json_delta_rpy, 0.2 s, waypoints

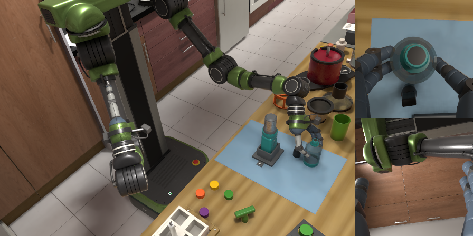R 337 -390 1186, -81 58 -2, -3 -8 -100, 126, tips 0 -75 146, 12 74 147, -12 74 147. L 812 53 841, 56 -8 -82, -15 -99 0, 50, tips 0 34 146, 12 -34 147, -12 -34 147. Base. Camera 976 -772 1745, -53 53 -66, 79 60 -15

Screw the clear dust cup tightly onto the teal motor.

{"right": {"position": {"x": -0.3, "y": -0.1, "z": 0.1}}, "left": {"position": {"x": 0.7, "y": 0.3, "z": 47.0}, "rotation": {"roll": 0.1, "pitch": 0.1, "yaw": 3.5}, "grip": 0.27, "thumb": {"thumb_x": 0.0, "thumb_y": -35.0, "thumb_z": -14.0}, "index": {"index_x": 0.0, "index_y": 28.0, "index_z": -8.0}, "middle": {"middle_x": 0.0, "middle_y": 28.0, "middle_z": -8.0}}}
